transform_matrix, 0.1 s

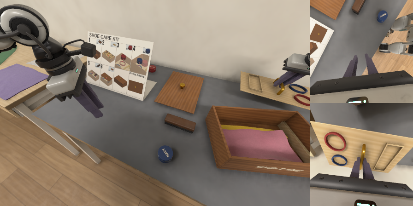R 619 -606 120, 39 -18 -90, 45 89 1, 11. L 421 196 159, 4 -17 -98, -97 -24 0, 30. Base. Head 0 46. Camera 151 0 474, 69 0 -72, 0 -100 0
right matrix: -0.803 0.454 0.386 0.619 0.416 0.891 -0.183 -0.606 -0.427 0.013 -0.904 0.120; gripper: 0.011
left matrix: 0.242 -0.970 0.039 0.421 -0.955 -0.245 -0.170 0.196 0.174 0.004 -0.985 0.159; gripper: 0.030
base: 0.000 0.000 0.000
head: 0.000 0.804

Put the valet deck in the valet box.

right matrix: -0.709 0.626 0.325 0.599 0.605 0.777 -0.174 -0.588 -0.361 0.073 -0.930 0.162; gripper: 0.000
left matrix: 0.241 -0.970 0.040 0.421 -0.955 -0.245 -0.170 0.196 0.175 0.003 -0.985 0.159
